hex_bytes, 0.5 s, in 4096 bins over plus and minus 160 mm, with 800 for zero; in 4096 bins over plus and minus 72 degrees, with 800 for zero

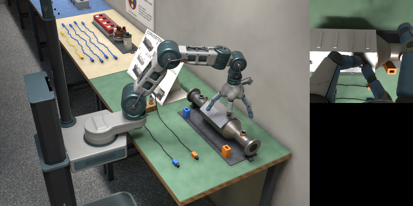R 344 966 1320, 0 100 0, -28 0 -96, 6, tips 0 -12 156, 97 0 156, 0 13 156, -97 0 156. Base. Camera 1118, 0 57 82, 100 0 0

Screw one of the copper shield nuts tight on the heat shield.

800800800800800800D2280067389D8C780078B8009FF8FB73A800798800800800
